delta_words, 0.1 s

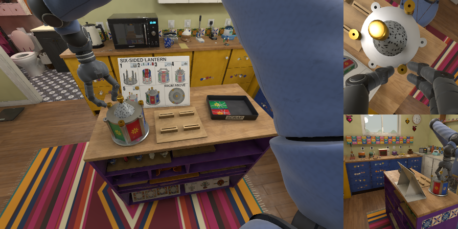R -294 371 496, 11 99 -5, -77 6 -64, 28, tips 0 -26 177, 15 24 178, -15 25 178. Camera 554, 0 68 73, 100 0 0

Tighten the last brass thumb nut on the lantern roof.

R left 1 tipnear 3 ccw 23 tipleft 1 open 1t500499500i500501500m500500500
